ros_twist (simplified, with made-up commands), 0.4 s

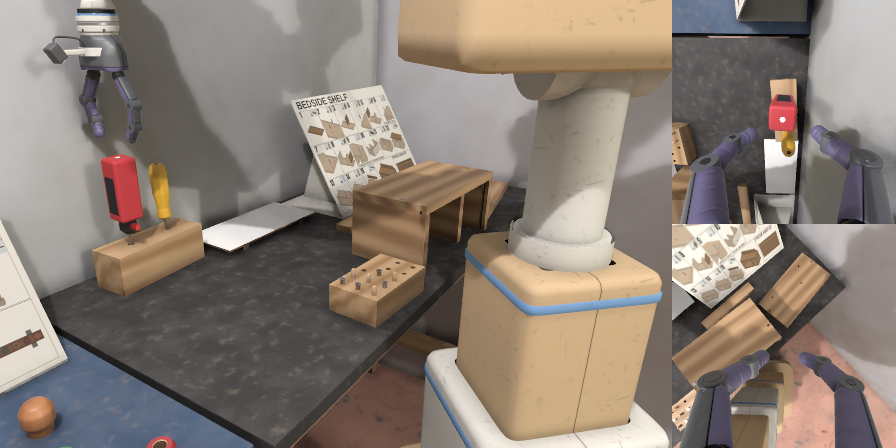R 415 -141 355, 38 0 -93, 0 -100 0, 34, tips 0 -26 146, 0 25 147. L 337 602 269, 0 0 -100, 67 74 0, 62, tips 0 39 146, 0 -39 146. Base. Camera -561 410 430, 92 -18 -36, -19 -98 0

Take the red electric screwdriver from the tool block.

right_twist: {linear: {x: 0.000, y: 0.000, z: 0.000}, angular: {x: 0.00, y: 0.00, z: 0.00}}
right_gripper: {position: 0.034}
right_thumb: {thumb_x: 0.000, thumb_y: 0.000, thumb_z: 0.000}
right_index: {index_x: 0.000, index_y: 0.000, index_z: 0.000}
left_twist: {linear: {x: -0.007, y: -0.003, z: -0.054}, angular: {x: 0.02, y: 0.00, z: -0.17}}
left_gripper: {position: 0.062}
left_thumb: {thumb_x: 0.000, thumb_y: 0.000, thumb_z: 0.000}
left_index: {index_x: 0.000, index_y: 0.000, index_z: 0.000}
cmd_vel: {linear: {x: 0.000, y: 0.000}, angular: {z: 0.000}}
